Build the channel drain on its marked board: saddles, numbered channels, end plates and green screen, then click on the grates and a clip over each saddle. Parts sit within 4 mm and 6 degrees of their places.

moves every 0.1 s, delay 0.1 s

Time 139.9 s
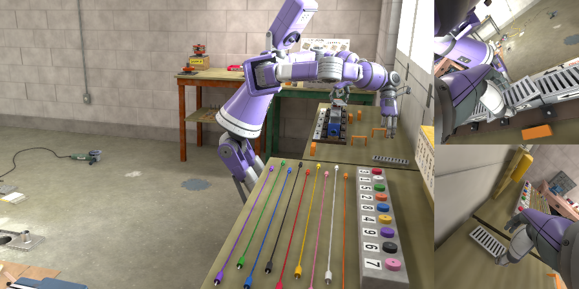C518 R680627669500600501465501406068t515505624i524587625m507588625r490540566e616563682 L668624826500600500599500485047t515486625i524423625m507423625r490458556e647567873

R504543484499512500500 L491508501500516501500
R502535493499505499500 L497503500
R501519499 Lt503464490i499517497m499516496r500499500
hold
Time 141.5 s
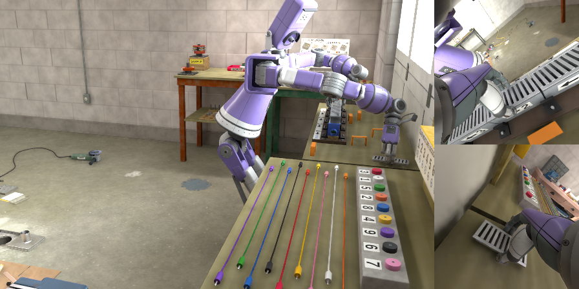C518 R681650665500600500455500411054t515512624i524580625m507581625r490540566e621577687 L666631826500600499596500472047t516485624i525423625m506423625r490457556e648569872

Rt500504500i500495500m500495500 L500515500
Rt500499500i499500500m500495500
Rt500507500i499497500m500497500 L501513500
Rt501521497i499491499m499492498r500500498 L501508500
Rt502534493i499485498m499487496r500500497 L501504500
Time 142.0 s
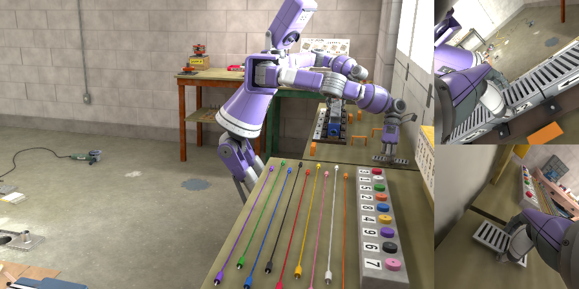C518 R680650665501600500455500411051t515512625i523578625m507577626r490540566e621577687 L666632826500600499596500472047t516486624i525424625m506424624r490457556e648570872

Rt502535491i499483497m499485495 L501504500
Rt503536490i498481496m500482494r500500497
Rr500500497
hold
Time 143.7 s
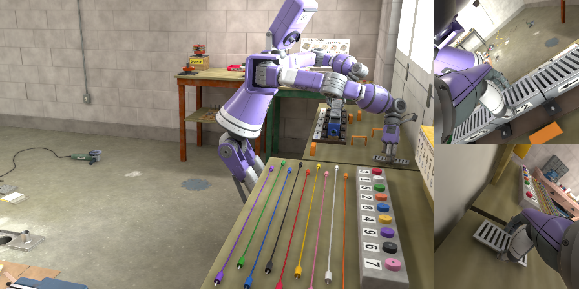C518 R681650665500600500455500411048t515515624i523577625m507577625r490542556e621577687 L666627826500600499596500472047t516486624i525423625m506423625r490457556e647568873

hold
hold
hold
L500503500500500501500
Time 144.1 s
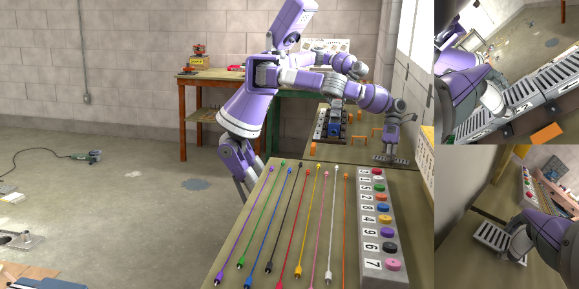C518 R681650665500600500455500411048t515515624i523577625m507577625r490542556e621577687 L667626826500600499596500472047t516486624i525423625m506423625r490457556e647567873

L500506500500501502500
L500508500
L500509500
L499510500
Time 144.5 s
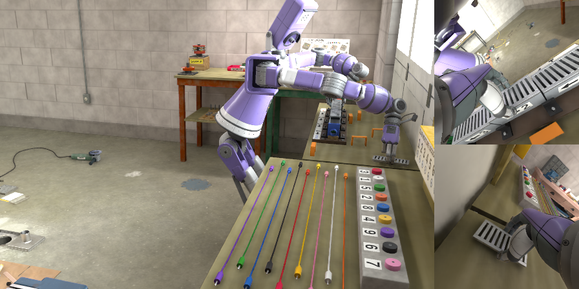C518 R681650665500600500455500411048t515515624i523577625m507577625r490542556e621577687 L666629826498600499596502471047t516486624i525423625m506423625r490457556e648569872

L500510500
L500509500
L500510500
L500513500
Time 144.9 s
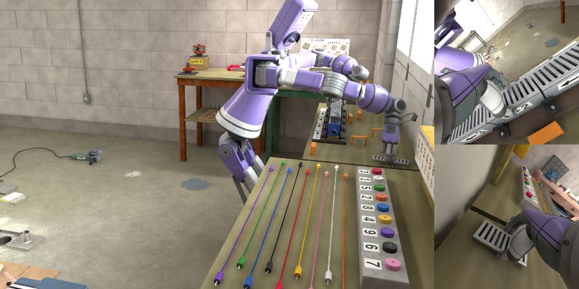C518 R681650665501600500455500411048t515515624i523577625m507577625r490542556e621577687 L666631826498600499596501471047t516486624i525423625m506423625r490457556e648569872

L500515500
hold
hold
L501509501
L501505501
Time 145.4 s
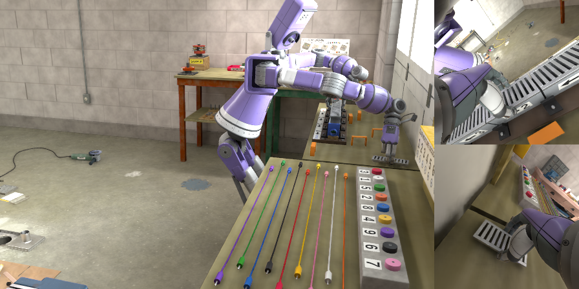C518 R680650665501600500455500411048t515515624i523577625m507577625r490542556e621577687 L666632826498600499596501471047t516486624i525424625m506424624r490457556e648570872

L500505500
L500505500
hold
hold
L500503500t501481497i499509499m500509498
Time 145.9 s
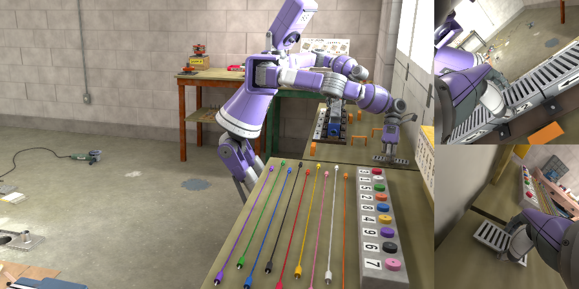C518 R681650665500600500455500411048t515515624i523577625m507577625r490542556e621577687 L666631826498600499596502471047t516486624i525423625m506423625r490457556e648570872

L500501500t501500500i500501500m500501500
L500501500t500501500i500499500m500499500
Lt500501500i500498500m500499500
L500500500500500499500t500501500i500498500m500498500
L499499500501500498500t499493500i499503500m500502500r500503510
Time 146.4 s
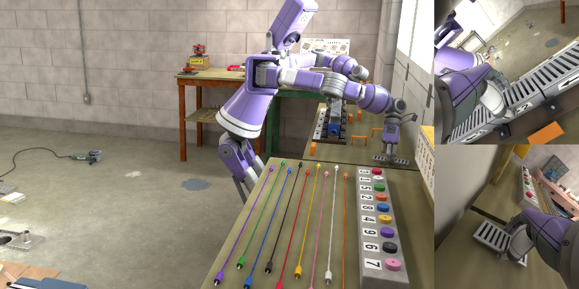C518 R681650665500600500455500411048t515515624i523577625m507577625r490542556e621577687 L666631826498600499596501471052t516489624i525421625m506421625r490457556e648570872

Lt500479497i498510499m500509498r500502508
L500499500t502467493i498516497m500515496r500501504
Lt502464490i498518496m500517495r500500497
L500499500i498519496m500517495r500500497
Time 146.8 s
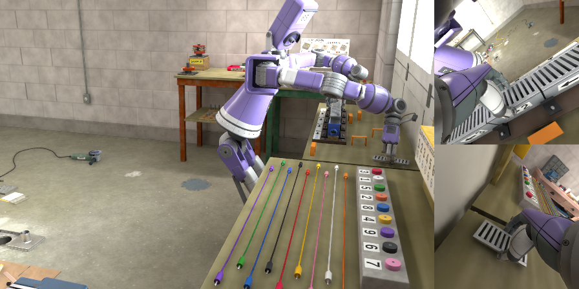C518 R681650665500600500455500411048t515515624i523577625m507577625r490542556e621577687 L666631826500600500596500471048t516485624i524423625m506423625r490459562e648569872

Lr500500497
Lr500499497
hold
L500499500
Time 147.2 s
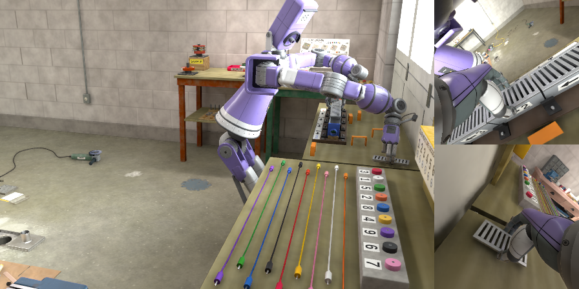C518 R681650665500600500455500411048t515515624i523577625m507577625r490542556e621577687 L666631826500600500596500471047t515485624i524423625m507423625r490458558e648569872

Lr500499498
hold
hold
R500492500 L500501500t501482497i499509499m499509498
R499482501 L500502500t501500500i500501500m500501500r500501501
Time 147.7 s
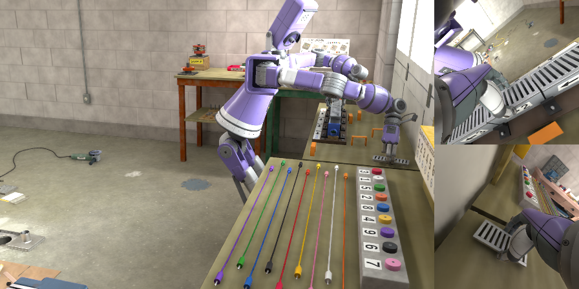C518 R681650665500600500455500411048t515515624i523577625m507577625r490542556e621577687 L666631826500600500596500471047t515485624i524423625m507423625r490458556e648569872

R498471504501495500500 Lt500501500i500499500m500499500
R496465509501490501500 Lt500501500i500498500m500498500
R492459520500482500500e483465482 Lt500501500i500498500m500497500
R488459532500476500500 L500498501500499500500t500501500i500497500m500497500
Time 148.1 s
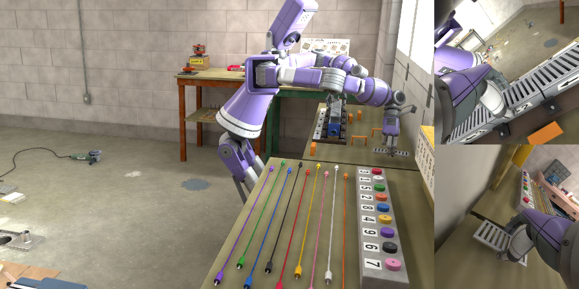C518 R680637668500600500464500407048t515515624i523577625m507577625r490542556e616566681 L666631826500600500596500471052t516488624i524421625m506421625r490459557e648569872

R484467542500474500500 L503489502500494500500t500508500i500492500m500492500r500501503
R482477548500473501500 L507479504500487500500t500503500i500496500m500496500r500501505
R482485551500473501500 L516478507500479500500t500506500i500492500m500492500r500501506
R481492553501473501500e493487497 L525484511500473500500t500508500i500489500m500489500r500500505e496494504
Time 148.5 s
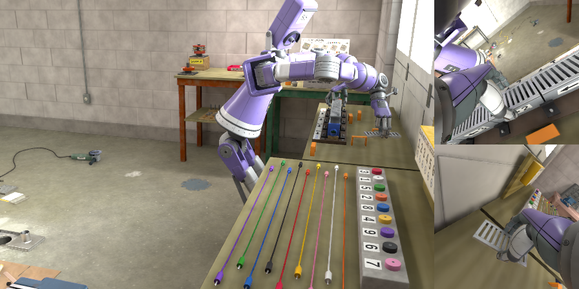C518 R673625686500600500501500400048t515515624i523577625m507577625r490542556e609557675 L668625827500600500599500484063t515493624i524415625m506415625r490460561e646568874

R480497554501473501500e497489500 L530492514500470500500i500491500m500491500r500500504e498496502
R480499555501473500500e501492503 L532496515501469499500
R480501555501473500500e505495506 L531500515501469500500
R480500555500473500500e508495509 L532500514500469499500
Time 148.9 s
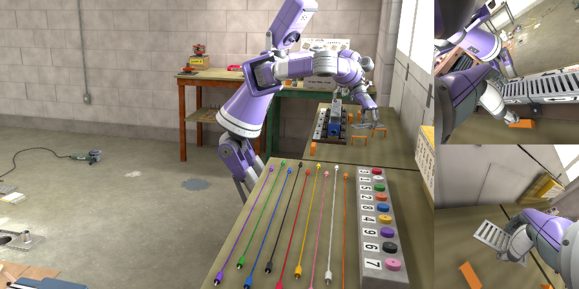C518 R665623708501600500539500408048t515515624i523577625m507577625r490542556e608553676 L681622833500600500596500527080t515501624i524405625m506405625r490460565e646567874

R481500555500473501500e511495512 L532501514500469499500
R480501555500472501500e513494516 L532503515500469499500
R480500555501472501500 L531505514500469500500
R480500554501473500500 L530509514500470499500
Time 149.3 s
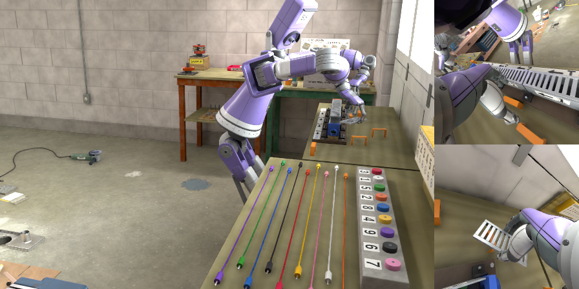C518 R657623731500600499572499431048t515515624i523577625m507577625r490542556e614551683 L694623839500600500575500567081t515501624i524405625m506405625r490460566e647568873

R481500552501474500500 L527515512501470499500
R482501549501476500500 L523521511501471499500
R486506539500481501500e515501520 L516526507500477499500
R491510527500486501500e512501516 L509527504500484499500
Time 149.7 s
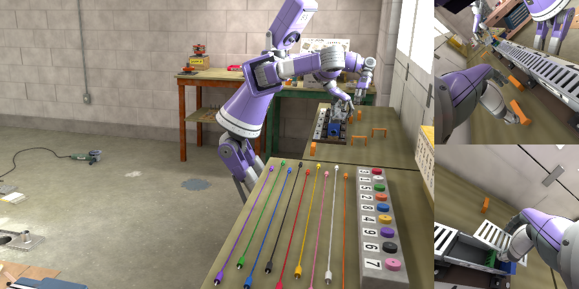C518 R649623752501600500592500461048t515515624i523577625m507577625r490542556e620551692 L705629844500600501540500591081t515501624i524405625m506405625r490460566e647573873

R495508514501492500500 L504518502500492500500
R498502504501497500500
hold
hold
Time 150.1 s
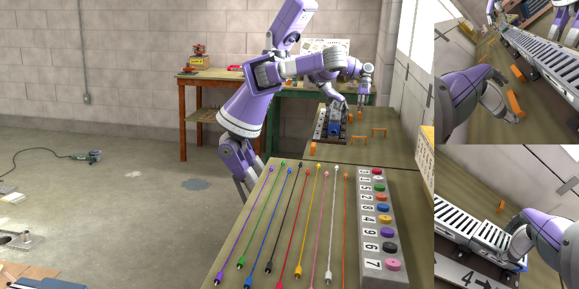C518 R647626757500600500596500471048t515515624i523577625m507577625r490542556e622551694 L706635844499600500531500595081t515501624i524405625m506405625r490460566e647574873

hold
Lt500501500i499498500m500506499
Lt500505500i496495500m499526492
Lt499508499i493491499m499546471
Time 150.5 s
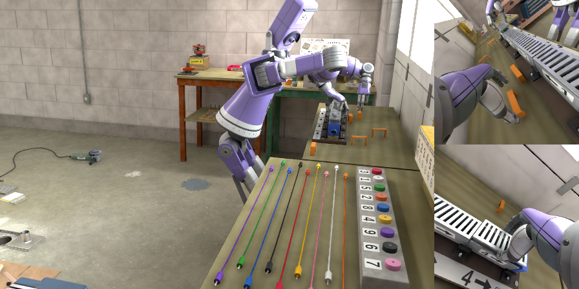C518 R647626757500600500596500470048t515515624i523577625m507577625r490542556e622551694 L706635845500600500531500595079t515503624i523403625m506414623r490460566e647574873

Lt500509499i493492499m500542455
Lm501524460
hold
Li499498499m500501492
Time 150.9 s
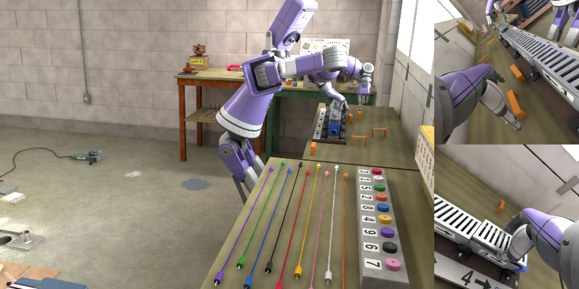C518 R647626757500600500595500470048t515515624i523577625m507577625r490542556e622551694 L706635845500600500531500595070t515512623i516397625m506456577r490460566e647574873

Lt500501500
R500501500 L500501500t500498501i499503501
R499503500 L500504500t500492501i500505501
R499506500501500499500 L500508500t500489501i500505500
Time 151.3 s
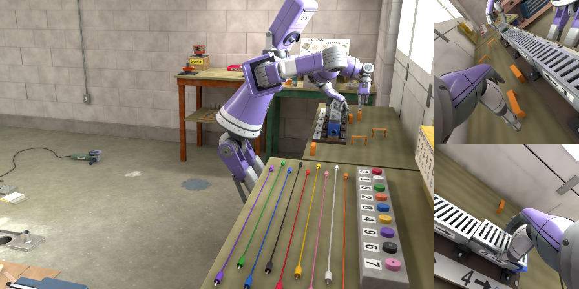C518 R647626757500600500595500470048t515515624i523577625m507577625r490542556e622551694 L706636845500600500531500595066t515509624i515400625m506456574r490460566e647575873

R499508500 L500511500500499499500t500494501i500504500
R500509499 L500513500t500497500i500502500
R500510500 L500514500500500500500t500487501i500514501m500500498r500500499e502503497
R500510500 L500513500t500496500i500505500m501500500r500500501e502502496
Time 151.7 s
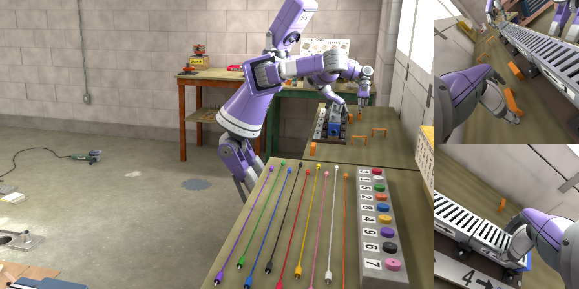C518 R647630757501600501596500470048t515515624i523577625m507577625r490542556e623554694 L706641845500600500530500595053t515500625i515407626m506456574r490460565e647577872

R500510500 L500510500t500497499i500507499
R499510500 L500507499t500499499m500500501r500500501
R499513500 Li500503500
R500514500 Lt500497500i500503500
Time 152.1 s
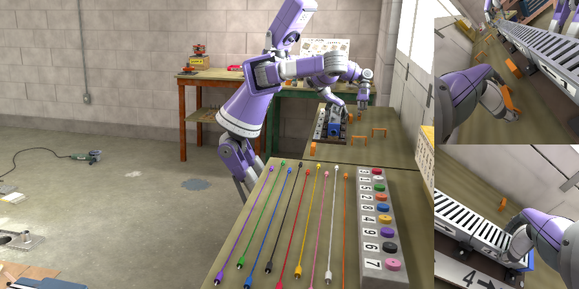C518 R647632757502600502595499470047t515514624i523576625m507576624r490542556e623556694 L706644844500600500530500595045t515495624i515414625m506456574r490460566e648577871

R499514500 Lt500491500i500510500m500500498r500500498
R499512500 Lt500486500i500515499m500500497r500500497
R499508499 Lm500500497
R499504499 Lt500489500i501510500m500500497r500500497
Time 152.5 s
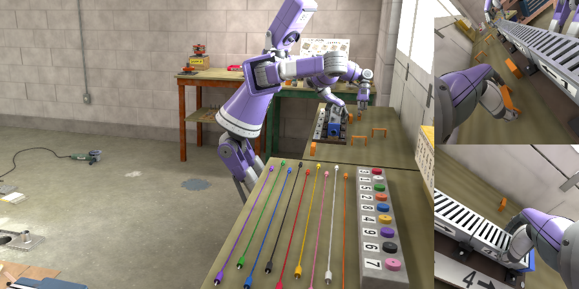C518 R647632757502600502595499470047t515513624i523575625m507575624r490542556e623556694 L706644844500600500530500595042t515493624i514416625m506456572r490460564e648577872

R499504500 Lt500492500i501508500m500500497r500500497
R499504500 Lt500494500i501506500m500500497
Lt500496500i500505500m500500497r500499497
Li500504500r500499499
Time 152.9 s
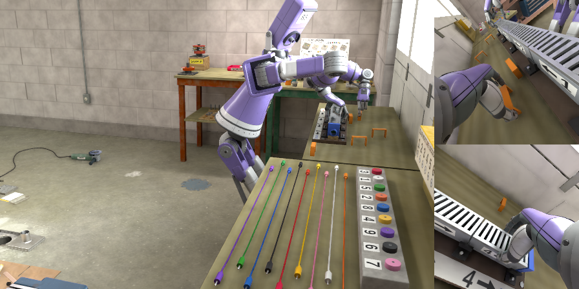C518 R647631757501600501595499470047t515513624i523576625m507576624r490542556e623556694 L706644844500600500530500595043t515494624i515416625m506456567r490459560e648577872

Rt502528494i499487498m499488497r500501499 Lt500496500m500500501
R499502500t500510499i500496499m500496499r500501500 Li501503500r500500502
R499500500t500499500i500501500m500501500r500499500 Li501504500
Rt500499500i500501500r500499501
Rt500498500i500501500m500501500 Lt501495500i500505500
